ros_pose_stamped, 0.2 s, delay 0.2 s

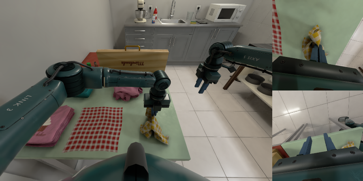R 534 -340 970, -1 1 -100, -100 1 1, 40. L 425 -90 899, 0 0 -100, -1 -100 0, 2. Base. Head 0 43. Camera 112 0 1349, 73 0 -68, 0 -100 0
right_pose: {position: {x: 0.5344, y: -0.3401, z: 0.9704}, orientation: {x: 0.703, y: -0.711, z: -0.007, w: 0.000}}
right_gripper: {position: 0.0396}
left_pose: {position: {x: 0.4246, y: -0.0905, z: 0.8994}, orientation: {x: -1.000, y: 0.007, z: 0.001, w: 0.000}}
left_gripper: {position: 0.0020}
base: {forward: 0.0000, left: 0.0000, turn_left: 0.000}
head: {pan: -0.001, tilt: 0.752}

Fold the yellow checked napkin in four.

right_pose: {position: {x: 0.5343, y: -0.3400, z: 0.9705}, orientation: {x: 0.703, y: -0.711, z: -0.007, w: 0.001}}
left_pose: {position: {x: 0.4309, y: -0.0513, z: 0.8689}, orientation: {x: -1.000, y: 0.008, z: 0.001, w: -0.004}}
left_gripper: {position: 0.0035}
